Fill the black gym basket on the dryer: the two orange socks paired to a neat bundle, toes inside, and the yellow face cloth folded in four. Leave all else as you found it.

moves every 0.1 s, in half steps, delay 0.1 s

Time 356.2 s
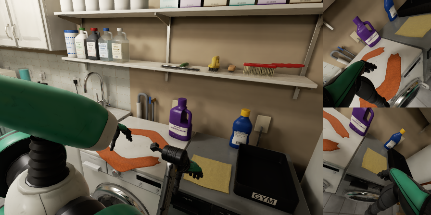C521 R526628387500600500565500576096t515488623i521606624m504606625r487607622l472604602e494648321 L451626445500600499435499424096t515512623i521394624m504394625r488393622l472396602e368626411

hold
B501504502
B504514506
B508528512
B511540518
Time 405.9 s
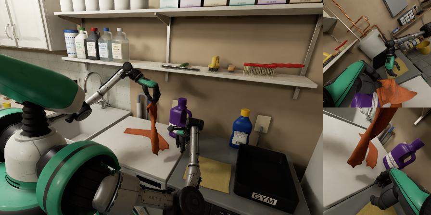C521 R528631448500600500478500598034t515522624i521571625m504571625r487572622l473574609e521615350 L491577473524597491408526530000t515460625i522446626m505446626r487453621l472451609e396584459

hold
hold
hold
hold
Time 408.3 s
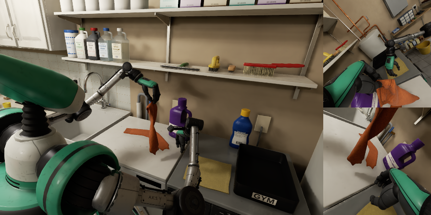C521 R528631448500600500478500598034t515522624i521571625m504571625r487572622l473574609e521615350 L490577473524597491408526530000t515460625i522446626m505446626r487453621l472451609e396585459

hold
hold
hold
hold
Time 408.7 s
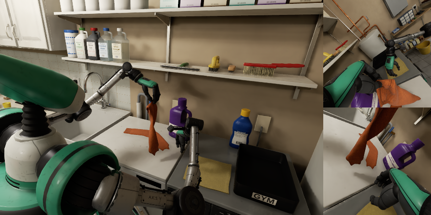C521 R528631448500600500478500598034t515522624i521571625m504571625r487572622l473574609e521615350 L490577473524597491408526530000t515460625i522446626m505446626r487453621l472451609e396585459

hold
hold
hold
hold
hold
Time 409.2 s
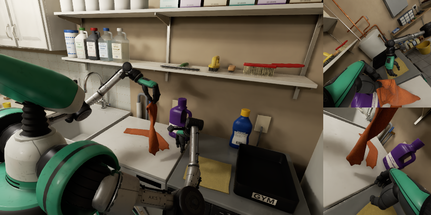C521 R528631448500600500478500598034t515522624i521571625m504571625r487572622l473574609e521615350 L490577473524597491408526530000t515460625i522446626m505446626r487453621l472451609e396585459

hold
hold
hold
hold
hold
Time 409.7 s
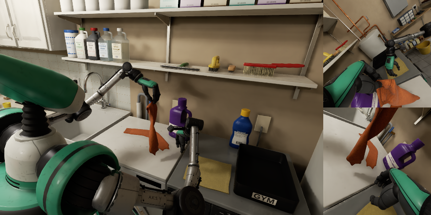C521 R528631448500600500478500598034t515522624i521571625m504571625r487572622l473574609e521615350 L490577473524597491408526530000t515460625i522446626m505446626r487453621l472451609e396585459

hold
hold
hold
L504502503497512492500
L507504507494526487500
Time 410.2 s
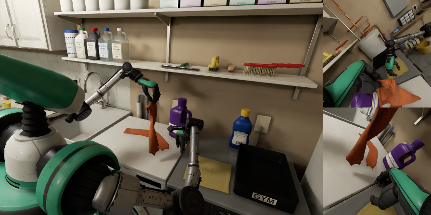C521 R528631448500600500478500598034t515522624i521571625m504571625r487572622l473574609e521615350 L491577473525596491409526531000t515460625i522446626m505446626r487453621l472451609e396585459

L509508509492532485500
L511506509492532485500
L511508507492532485500
L510510503492532485500
